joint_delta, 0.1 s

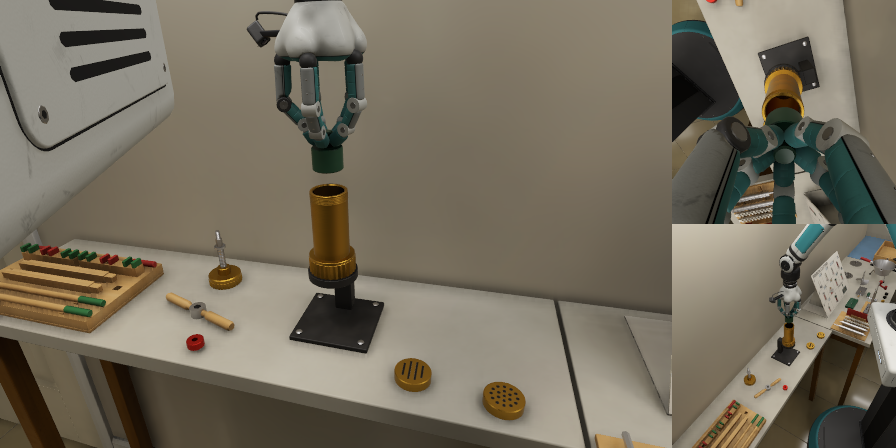R joints 26 29 116 0 35 69, 479 -208 303, 0 0 -100, -9 -100 0, 13, tips 0 -14 146, 13 -4 146, 9 12 146, -9 12 146, -13 -4 146. Torso joints 910. Base. Camera -67 -163 433, 90 -9 -42, -12 -99 -5

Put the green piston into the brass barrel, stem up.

R500514500500486500487t500512493i483506489m489486489r510486489l517506489 B500500500
